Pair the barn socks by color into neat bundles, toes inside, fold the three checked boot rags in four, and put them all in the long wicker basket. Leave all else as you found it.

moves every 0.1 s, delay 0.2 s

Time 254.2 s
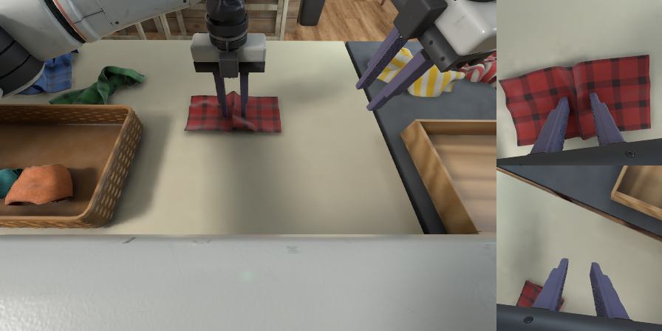C560 R555559321500598521525520405036e616488263 L491587338500600501600500500034e426527302 E500560

hold
hold
L499502500500500501494
hold
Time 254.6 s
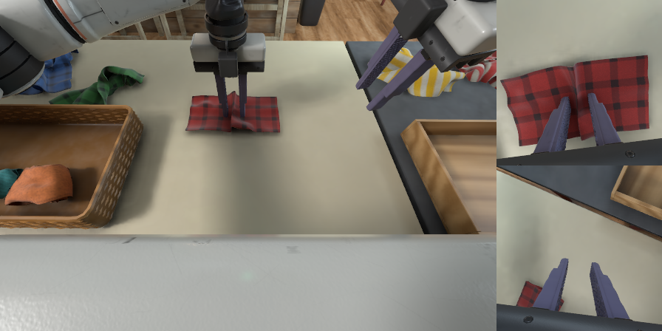C560 R555559321500598521525520405036e616488263 L491587338500600500600500500029e426527302 E500560

hold
L500502500500500500495
hold
L499503500500500500494
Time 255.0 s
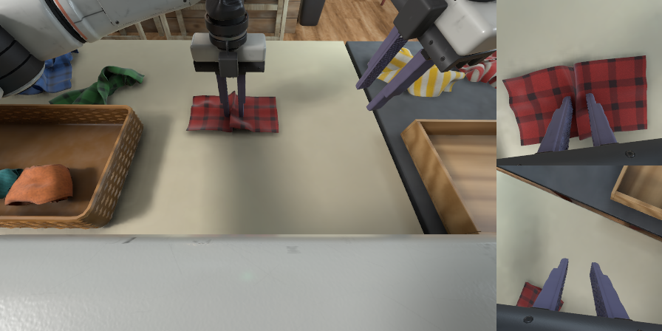C560 R555559321500598521525520405036e616488263 L491587338500600500600500500019e426527302 E500560

hold
hold
L499502500500500501493
L499502500500500501493
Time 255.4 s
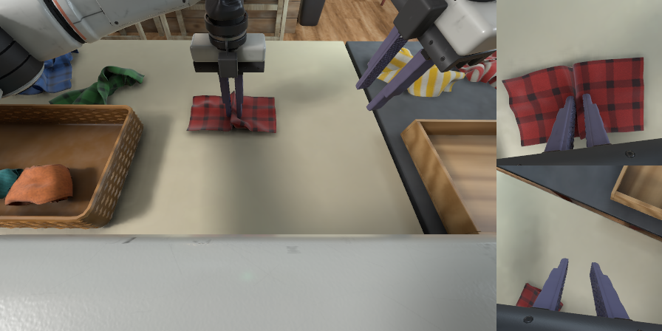C560 R555559321500598521525520405036e616488263 L491587338500600500600500500013e426527302 E500560

hold
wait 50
L500498500
L499492500
L499486500
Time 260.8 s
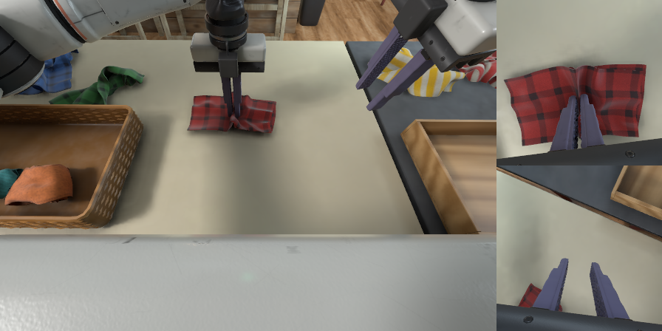C560 R555559321500598521525520405036e616488263 L491587338499600501600501500005e426527302 E500560

L498482500
L498480500
L498481500
L499484500e500490499
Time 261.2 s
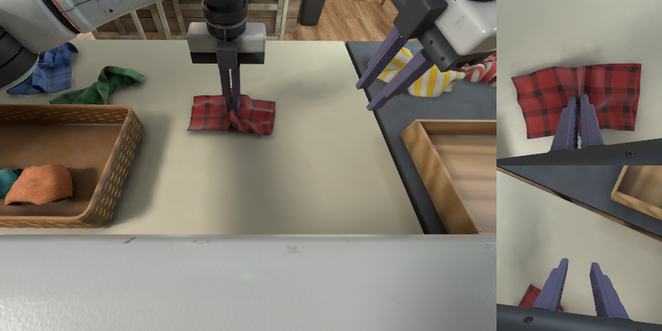C560 R555559320500598521525520405036e616488263 L491580337499600501600501500005e426523302 E500560

L499488499e500491499
L499494500e499496499
Le501498500
hold
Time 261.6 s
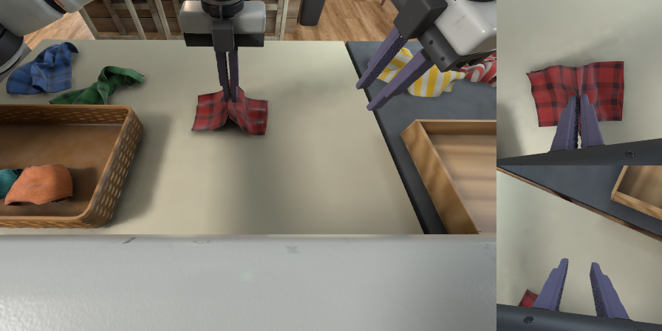C560 R555559320500598521525520405036e616488263 L490574337499600501600501500005e426520301 E500560

hold
L498492499
L495483498
L493475498
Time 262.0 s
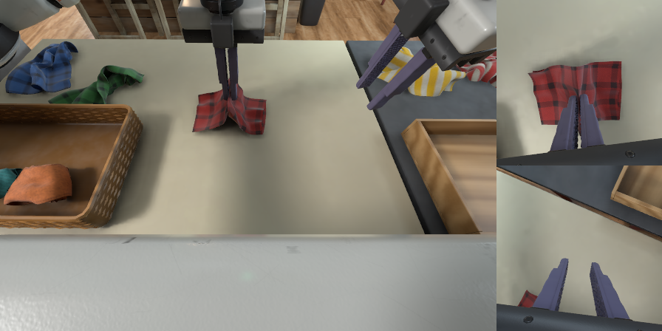C560 R555558320500598521525520405036e616488263 L490573337499600500600501500005e426519301 E500560

L491471498e494479495
L489470497e492475493
L487471496e491475492
L481474494e485477490
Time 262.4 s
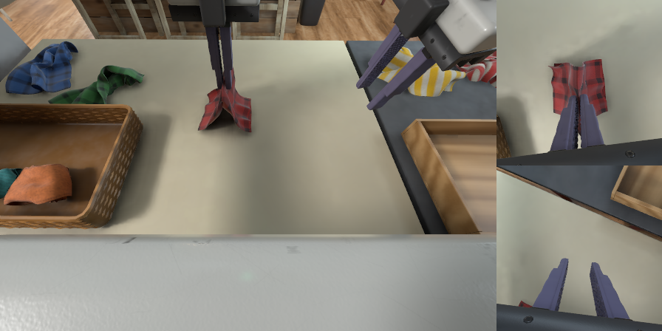C560 R555559321500598521525520405036e616488263 L486562336499600501600501500005e423511299 E500560

L473477492e478481488
L466479489e472482484
L463480488499500500500e469483481
L461483488e468484478
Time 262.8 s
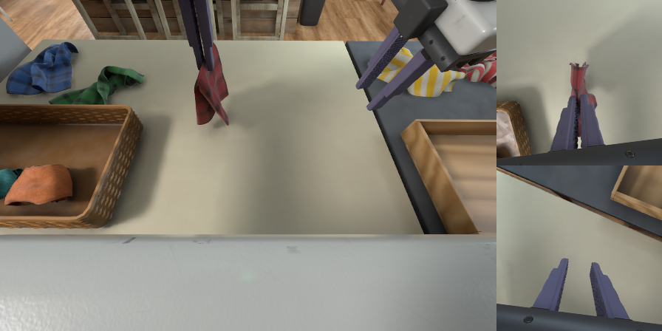C560 R555559320500598521525520405036e616488263 L477551333499600501600501500005e414502294 E500560

L460487488e469489478
L461492489
L462496490
L461499490e472503480
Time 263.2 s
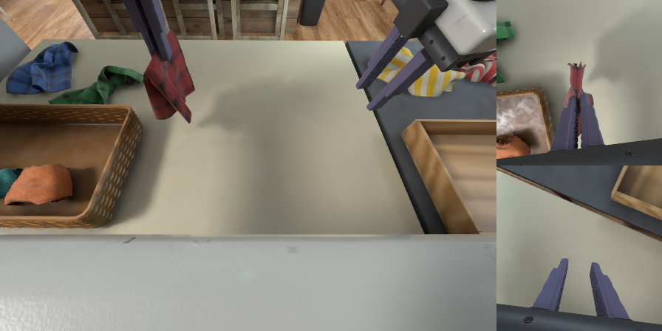C560 R555559320500598521525520405036e616488263 L460544328500600501600500500005e400498284 E500560

L460499490e473498476
L460499490e475500476
L460499490e476506477
L460499491
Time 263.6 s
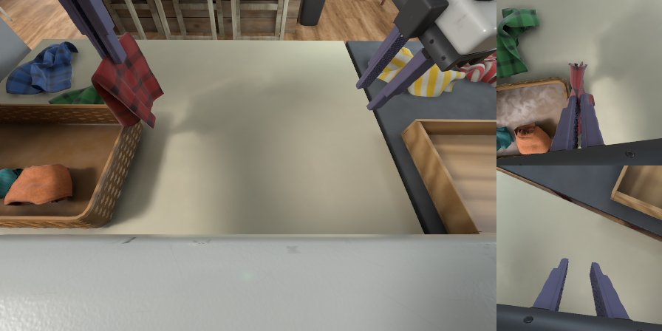C560 R555559321500598521525520405036e616488263 L442544324500600501600500500005e387499274 E500560

L461499491
L461499491
L460499491
L461499492
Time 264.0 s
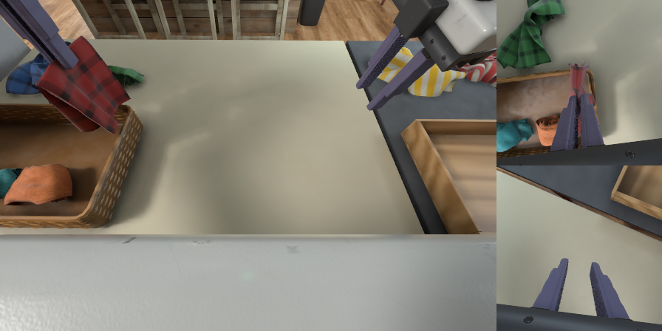C560 R555559320500598521525520405036e616488263 L425543319500600500600500500005e378503265 E500560

L462500492
L463500493e489507482
L463500494e490505481
L464500494e492504483
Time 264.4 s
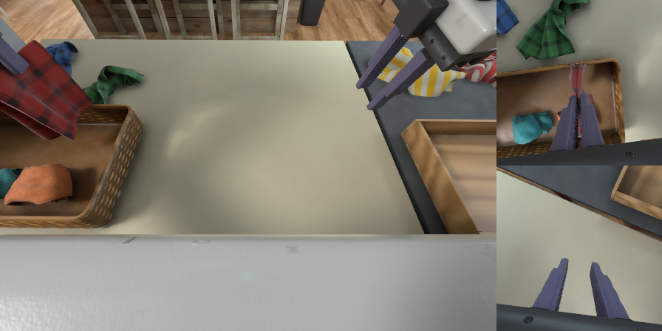C560 R555559321500598521525520405036e616488263 L408543316500600500600500500005e372508256 E500560

L464500495e493502484
L465500496e494500483
L466501496e495501485
L472501497e497501490
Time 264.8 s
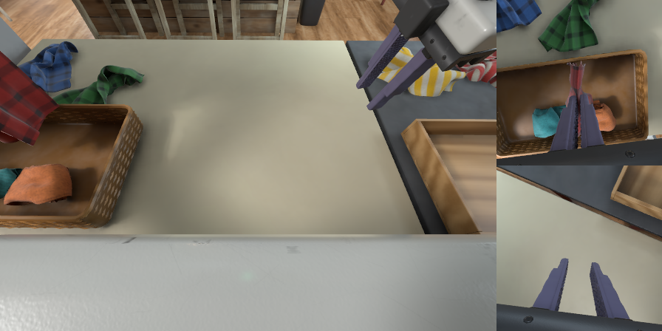C560 R555559321500598521525520405036e616488263 L392543313500600500600500500005e369509249 E500560

L479500498e498500493
L488500499e499499496
hold
L500500500
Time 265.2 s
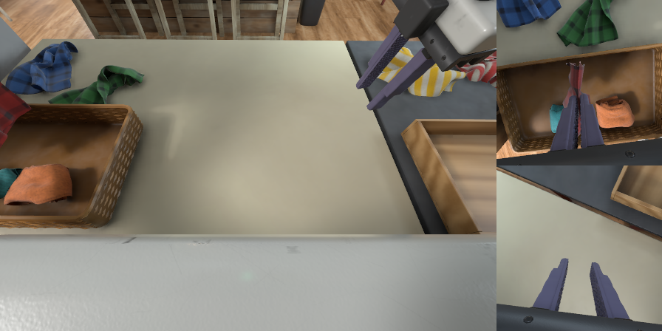C560 R555559321500598521525520405036e616488263 L381543312500600500600500500005e368509245 E500560

hold
hold
hold
hold
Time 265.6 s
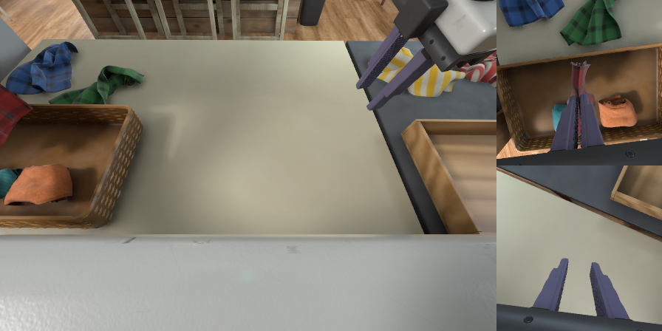C560 R555559320500598521525520405036e616488263 L380544312499600500600501500005e368509245 E500560

hold
hold
hold
hold
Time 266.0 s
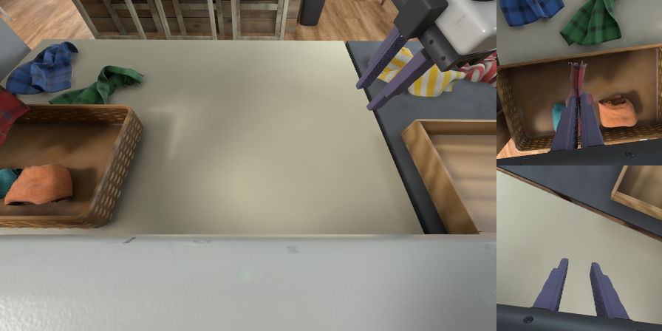C560 R555559320500598521525520405036e616488263 L380544312499600500600501500005e368509245 E500560

hold
hold
hold
hold
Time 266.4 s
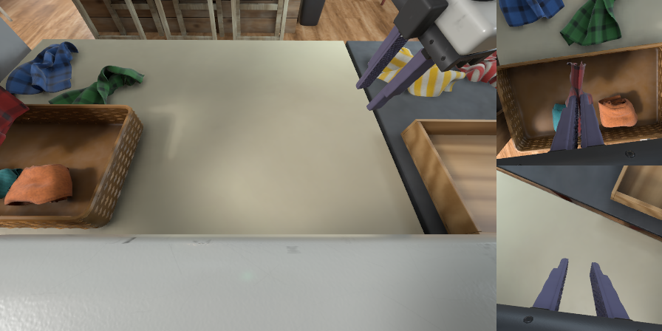C560 R555559320500598521525520405036e616488263 L380544312499600500600501500005e368509245 E500560

hold
hold
hold
hold
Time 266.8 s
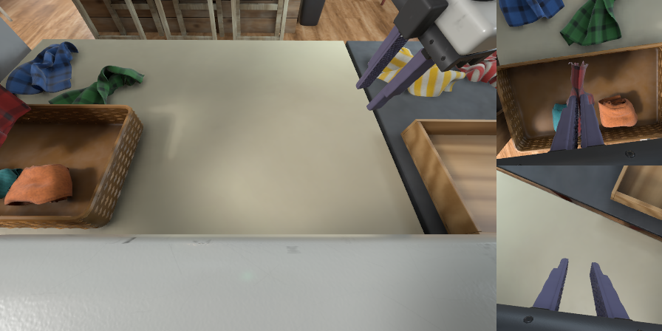C560 R555559320500598521525520405036e616488263 L380544312499600500600501500005e368509245 E500560

hold
hold
hold
hold
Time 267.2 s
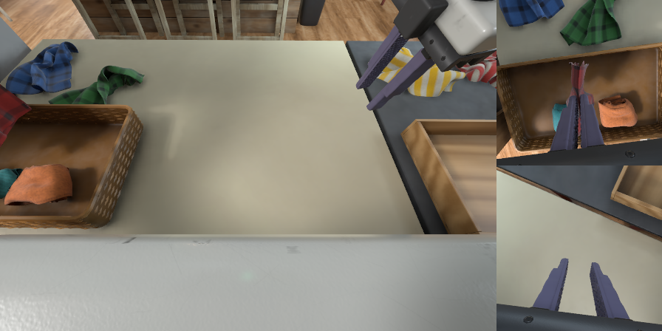C560 R555559320500598521525520405036e616488263 L380544312499600500600501500005e368509245 E500560

hold
hold
hold
hold
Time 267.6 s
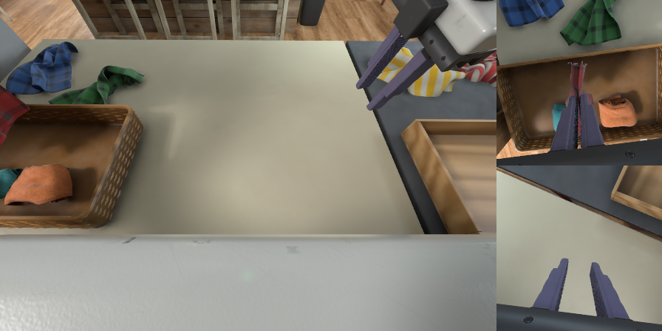C560 R555559320500598521525520405036e616488263 L380544312499600500600501500005e368509245 E500560

hold
hold
hold
L492501500500500502500
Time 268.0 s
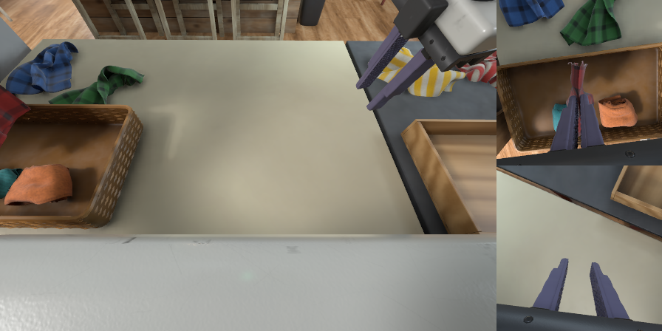C560 R555559320500598521525520405036e616488263 L380544312499600500600501500005e368509245 E500560

L483502500500500504500
L474503499500500505500
L468504499500500506500e498502494
L463504499500500506500e498502495
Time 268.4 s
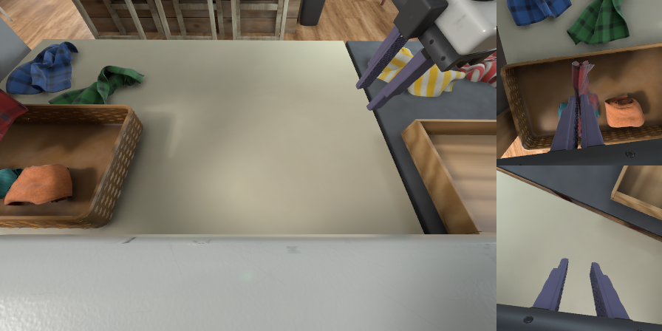C560 R555559320500598521525520405036e616488263 L374544312495600500600505500005e367510245 E500560

L460504500500500506500e499502496
L459506500500500506500
L460506500500500506500
L463506499500500506500
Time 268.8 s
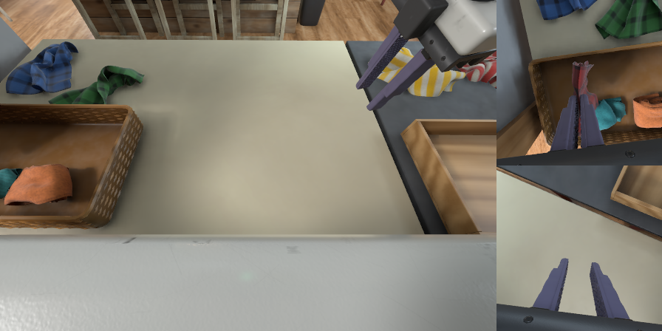C560 R555558320500598521525520405036e616488263 L357546311487599500599513500005e367510243 E500560

L466507499501500506500
L472508500501500506500
L479509500500500506500
L489512500500500506500
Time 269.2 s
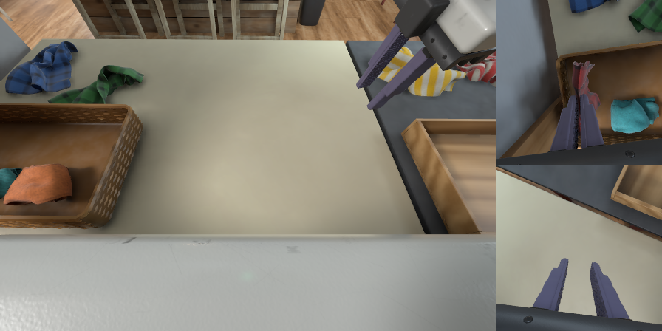C560 R555558321500598521525520405036e616488263 L342549311479598500598521500005e366513242 E500560

L497515500500500505500
L501519500500500505500
L503521500500500505500
L508522500500500507500
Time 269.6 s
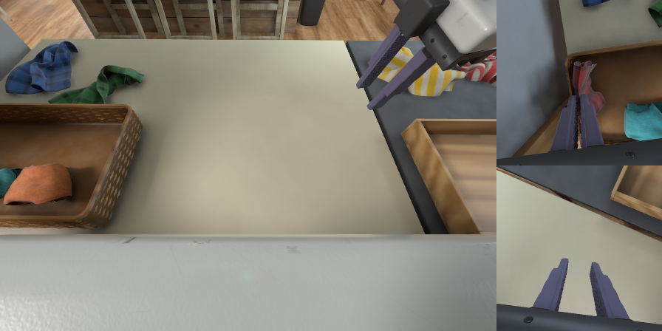C560 R555558320500598521525520405036e616488263 L339556311471596500596529500005e365516240 E500560

L513522500500500508500
L518522500501500508500
L521522500500500508500
L523522500500500508500
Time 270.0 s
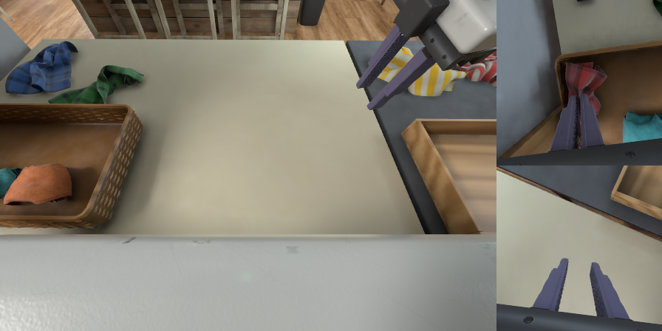C560 R555558320500598521525520405036e616488263 L345566311460592500592540500005e364520238 E500560

L523520500500500508500e501497504
L522519500500500508500e502494508
L522517500500500508500
L520516500500500506500
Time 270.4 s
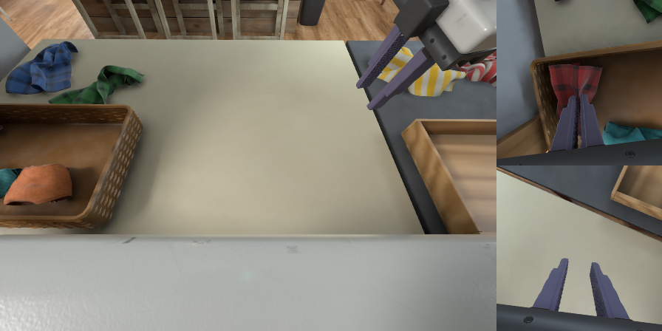C560 R555559321500598521525520405036e616488263 L354575311448585500585552500005e364520240 E500560

L518513500500500505500
L515510500500500505500
L511507500500500504500
L506504500500500502500
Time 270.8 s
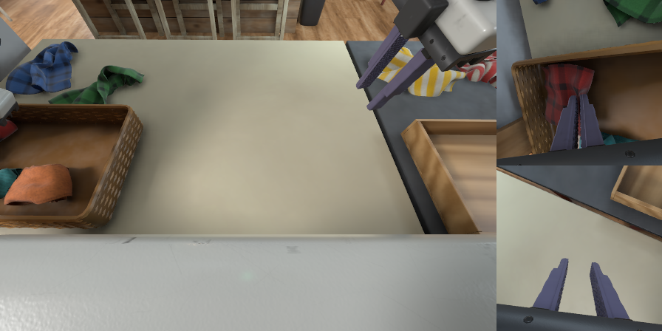C560 R555559320500598521525520405036e616488263 L362581311440580500580560500005e366518246 E500560

hold
hold
L500500500
L501500500
L503500500500500501500
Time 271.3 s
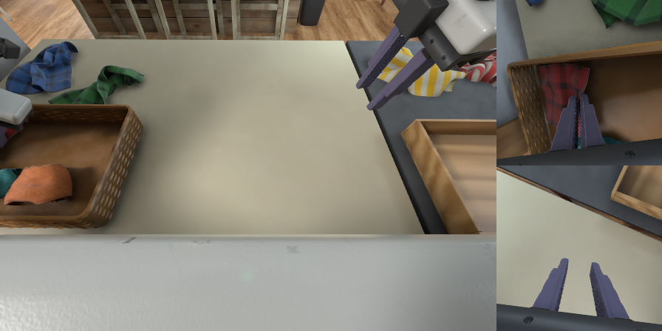C560 R555559320500598521525520405036e616488263 L364582311438579500579562501005e367517248 E500560

L506500500
L508500500500500502500
L510501500
L509501501500500501500
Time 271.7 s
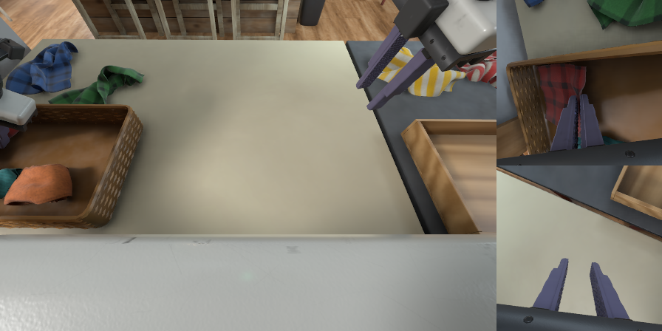C560 R555559320500598521525520405036e616488263 L366582311437578500578563501005e367517250 E500560

L507500501499500501500
L504500500499500501500
hold
hold
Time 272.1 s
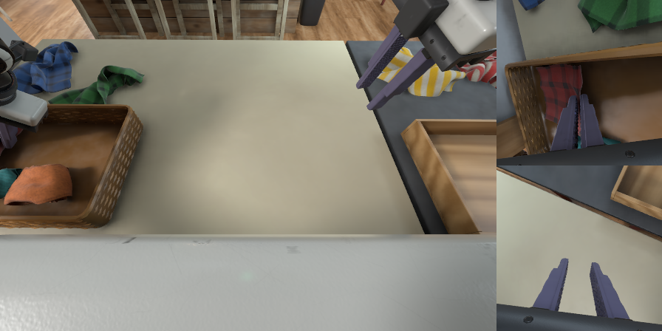C560 R555559320500598521525520405036e616488263 L369582311436576500576564500005e369515253 E500560

L501499500500500500508
L502498500501500500521
L502497500
L503497500500500500523
L510496500
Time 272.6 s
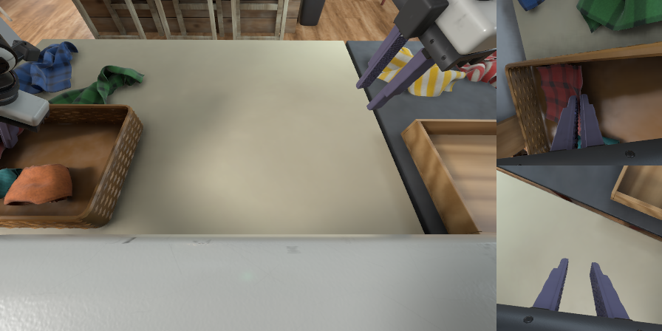C560 R555559320500598521525520405036e616488263 L370581311435576500576565500015e369515253 E500560

L516495500e506491510
L518495500
L518493500500500499504
L514488500500500494500
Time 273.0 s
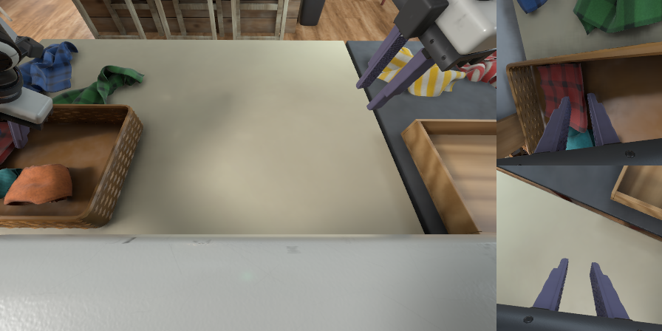C560 R555559320500598521525520405036e616488263 L375580311435576500576565500028e371512256 E500560

L509482501500500488503
L506477500500500486500
L505474500500500486500
L505473501499500486500
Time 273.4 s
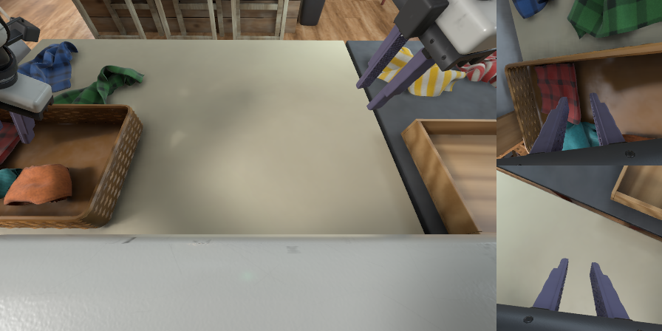C560 R555559321500598521525520405036e616488263 L380573312445583501583555500035e369511253 E500560

L504474501499500486505
L503478501500500486500
L502483500500499487500
L501491500500500492500
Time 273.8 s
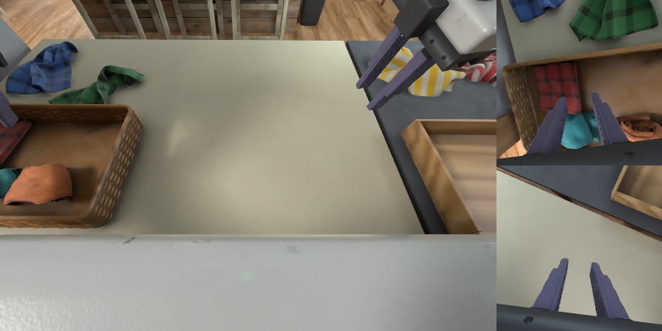C560 R555559320500598521525520405036e616488263 L382562312464593500593536500040e368511248 E500560

hold
hold
hold
L500500500
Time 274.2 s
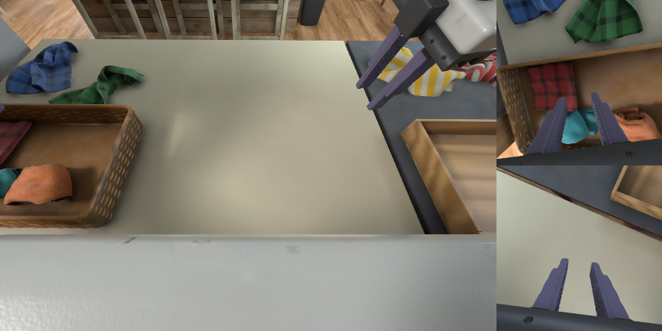C560 R555559320500598521525520405036e616488263 L383558312474597501597526500040e367512247 E500560

L502499504500500499510
L506498510502500496500
L510497518503500495520e504491506
L513495524503500494500
L516493529503500494520
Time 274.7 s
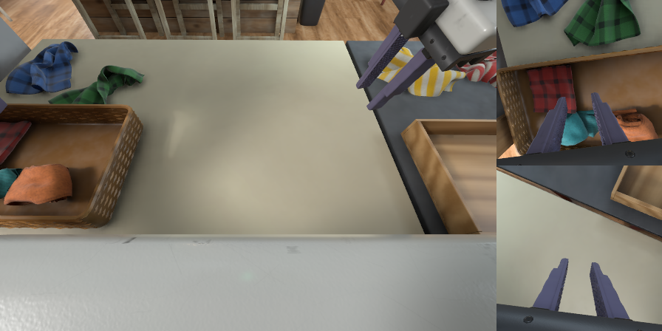C560 R555559321500598521525520405036e616488263 L385558315477597502597523500040e368510249 E500560

L517493533503500494500
L518493535504501495510
L519493534504501495500
L518493533504500494510
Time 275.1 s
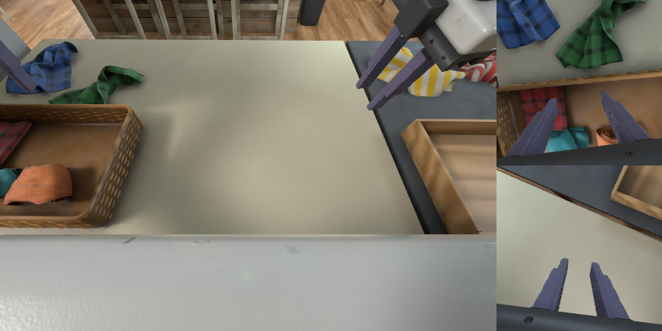C560 R555559320500598521525520405036e616488263 L391555328486599506599514501079e374505258 E500560

L517493531503500494500
L514494526503501494510e511494513
L511496521504501494500e507496508
L506497513504500496500
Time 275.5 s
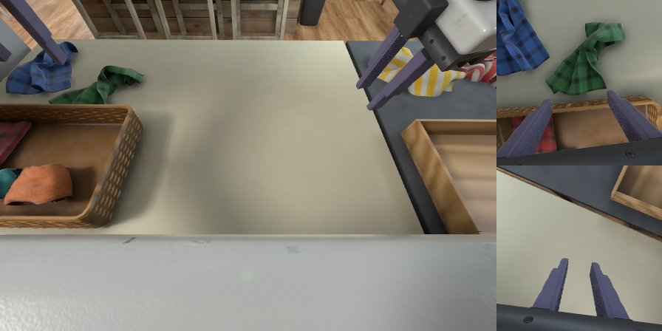C560 R555559320500598521525520405036e616488263 L399552342495599510600505501099e380502266 E500560

L503499506
hold
hold
hold
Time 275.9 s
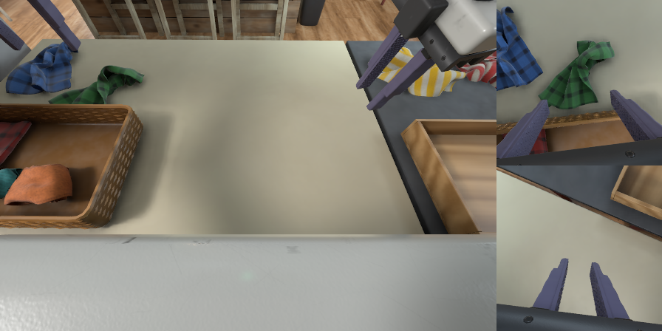C560 R555559320500598521525520405036e616488263 L402551347499599514600501500100e381502268 E500560

hold
L503507497498502500486
L507514495496504500472
L510521493495505500500
L512526491495505500460
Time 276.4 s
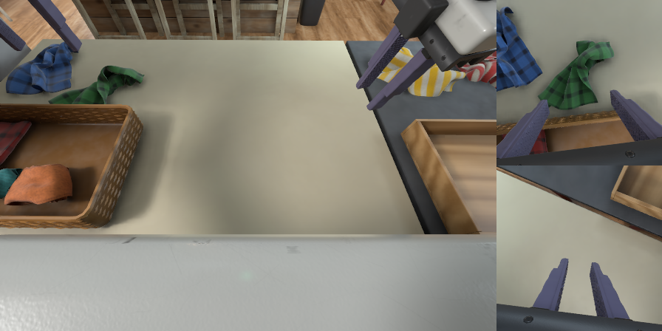C560 R555559321500598521525520405036e616488263 L403553346500599512600501498100e381502268 E500560

L512530490495504500481
L512531491495504500485
L511529493496505500500e502504505
L509527494496505500500e502504505
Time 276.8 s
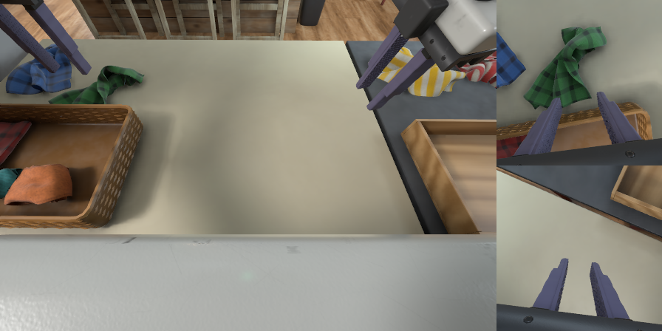C560 R555559320500598521525520405036e616488263 L408565342500600505600500491048e380507270 E500560

L505523497
L502521499499501500495
L500519500500500500500
L500517500500500500497
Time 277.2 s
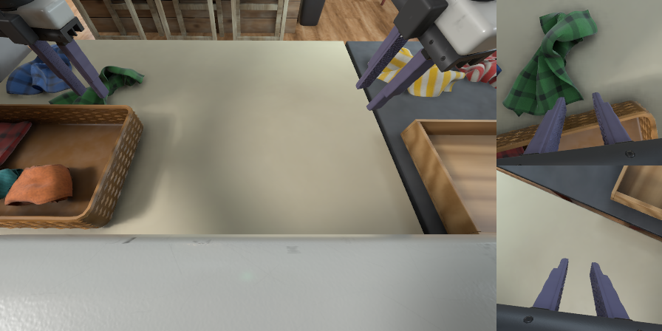C560 R555559320500598521525520405036e616488263 L411576340500600500599500486039e381509272 E500560

L500516500
L500515500
L500512500
L500508500
